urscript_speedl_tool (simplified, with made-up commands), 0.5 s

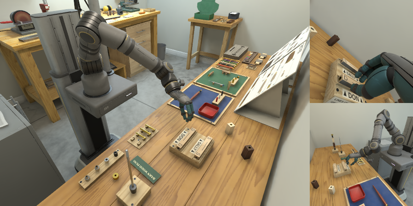R 120 461 517, 15 91 -39, 45 -41 -80, 13, tips 13 27 104, 18 53 105, 3 53 105. Base. Camera 552, -1 60 80, 100 1 0

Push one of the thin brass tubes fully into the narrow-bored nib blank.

speedl(in_tool([-0.106, -0.070, 0.003, 0.22, -0.30, 0.94]), a=5)
rq_move(208)
set_thumb([0.000, 0.000, 0.000])
set_index([0.000, 0.000, 0.000])
set_middle([0.000, 0.000, 0.000])
set_base([0.000, 0.000, 0.000])
